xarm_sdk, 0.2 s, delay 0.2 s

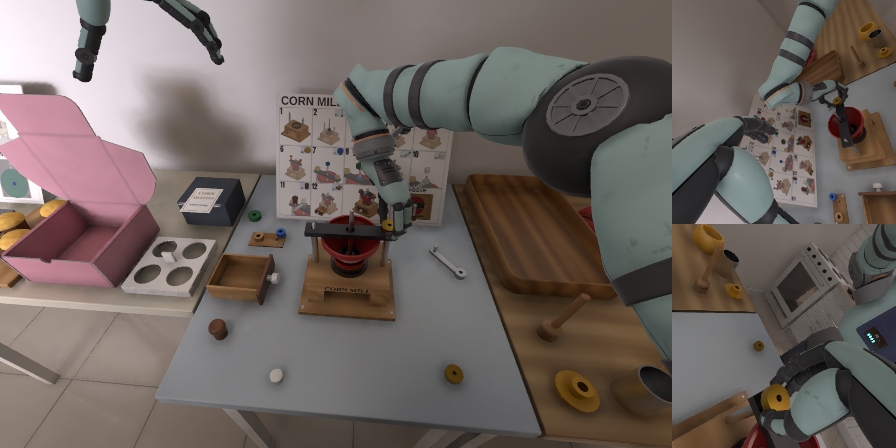R 526 -82 173, 0 -1 -100, -93 -36 0, 20, tips 12 23 104, 20 56 105, 5 55 105. L 516 199 410, 1 0 -100, -50 87 0, 81, tips 13 25 95, 18 -104 95, 3 -104 96. Base. Camera 182 3 500, 73 1 -68, 1 -100 0
right.set_servo_cartesian([526.4, -81.7, 173.1, 179.8, -0.3, -69.0])
right.set_gripper_position(212)
right.move_thumb(12.0, 22.6, 104.1)
right.move_index(20.4, 55.5, 105.4)
right.move_middle(4.5, 55.1, 105.0)
left.set_servo_cartesian([516.4, 199.2, 410.3, -180.0, 0.4, -150.1])
left.set_gripper_position(850)
left.move_thumb(12.6, 25.1, 94.8)
left.move_index(18.1, -103.9, 94.8)
left.move_middle(3.2, -104.3, 95.7)
base.move(0.0, 0.0, 0.0)

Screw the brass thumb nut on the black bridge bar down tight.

right.set_servo_cartesian([526.5, -82.8, 173.9, 180.2, 0.0, -117.7])
right.set_gripper_position(57)
right.move_thumb(15.1, 39.2, 99.0)
right.move_index(18.6, 45.9, 102.5)
right.move_middle(4.5, 48.0, 102.2)
left.set_servo_cartesian([516.1, 199.5, 410.3, -180.0, 0.3, -150.1])
left.move_thumb(12.2, 25.1, 94.5)
left.move_index(18.0, -103.9, 94.7)
left.move_middle(3.2, -104.3, 95.6)
base.move(0.0, 0.1, 0.0)
